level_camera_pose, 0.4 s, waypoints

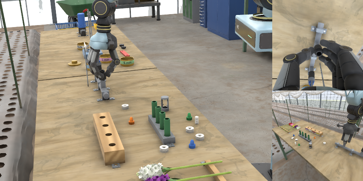R -167 499 1707, -9 100 -4, -93 -10 -36, 23, tips 0 -22 175, 30 15 176, 0 25 178, -30 15 176. Camera 604, -2 33 95, 100 5 0
R458625677491600496407490464023t500500500i500500500m500500500r500500500

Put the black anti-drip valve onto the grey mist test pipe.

R458625676491600504409491541009t500508498i500501500m500487496r500501500
